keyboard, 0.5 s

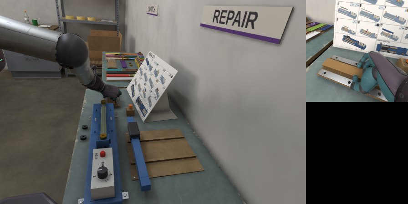R -204 489 983, -11 84 53, 97 -2 23, 15, tips 17 25 107, 17 66 109, 7 45 63, -10 43 56, -22 41 51. Base. Camera 511, 4 45 89, 100 -8 0

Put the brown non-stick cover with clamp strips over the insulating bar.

> r58 s5 q1 x15
